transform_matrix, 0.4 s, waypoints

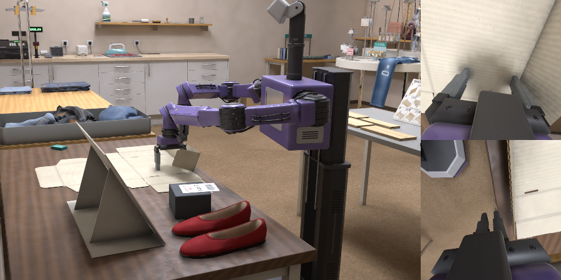R 436 -312 865, 6 1 -100, 98 18 6, 14. L 530 -57 815, 0 0 -100, -98 -18 0, 93. Base. Camera 810 1801 1379, -22 -95 -24, -97 23 2
right matrix: -0.177 0.982 0.060 0.436 0.984 0.176 0.011 -0.312 0.000 0.061 -0.998 0.865; gripper: 0.014
left matrix: 0.179 -0.984 0.000 0.530 -0.984 -0.179 -0.002 -0.057 0.002 0.000 -1.000 0.815; gripper: 0.093
base: 0.000 0.000 0.000

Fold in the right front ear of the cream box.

right matrix: -0.176 0.960 0.217 0.473 0.984 0.171 0.041 -0.345 0.002 0.221 -0.975 0.826; gripper: 0.020
left matrix: 0.179 -0.984 -0.004 0.530 -0.984 -0.179 -0.001 -0.057 0.001 0.004 -1.000 0.803; gripper: 0.094
